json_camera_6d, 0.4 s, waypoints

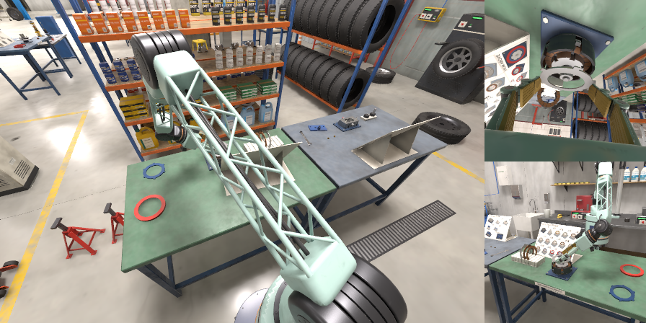R -161 -102 1139, 65 15 75, -55 -59 59, 127. Base. Camera 1712, 0 -71 -71
{"arm": {"position": [-0.161, -0.102, 1.139], "rotation": [-0.532, 0.792, 0.299, -0.547, -0.591, 0.593], "gripper": 0.127}, "base": [0.000, 0.000, 0.000]}

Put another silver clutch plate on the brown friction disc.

{"arm": {"position": [-0.162, -0.093, 1.146], "rotation": [-0.540, 0.791, 0.288, -0.552, -0.591, 0.588], "gripper": 0.120}, "base": [0.000, 0.000, 0.000]}
